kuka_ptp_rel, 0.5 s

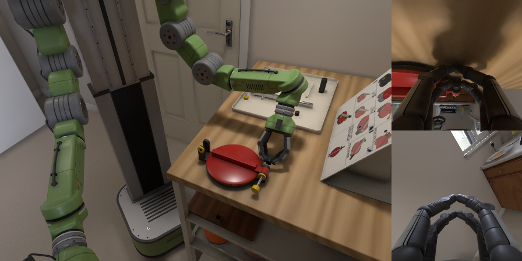R joints 14 4 46 36 94 -12 36, 782 -332 186, 99 -8 -7, -10 -82 -57, 0, tips 18 -7 146, 18 6 146, -18 6 146, -18 -7 146. L joints 28 6 27 65 76 -118 -134, 550 280 26, 29 -51 -81, 87 50 0, 0, tips 19 6 146, 18 -7 146, -18 -15 146, -18 15 146. Torso joints 803. Base. Camera 968 -202 671, -69 35 -64, 50 86 -7

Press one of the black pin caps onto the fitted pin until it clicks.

R: PTP_REL {A1 -9.68, A2 3.96, A3 3.81, A4 -8.90, A5 -13.90, A6 -12.95, A7 -0.43}
L: PTP_REL {A1 0.05, A2 -0.11, A3 0.07, A4 0.08, A5 0.07, A6 -0.07, A7 0.02}
L: SET_thumb({thumb_x 0.0, thumb_y -1.0, thumb_z -0.1})
L: SET_index({index_x 0.0, index_y 1.9, index_z 0.0})
L: SET_middle({middle_x 0.0, middle_y 2.0, middle_z -0.8})
L: SET_ring({ring_x 0.0, ring_y -2.0, ring_z -0.8})
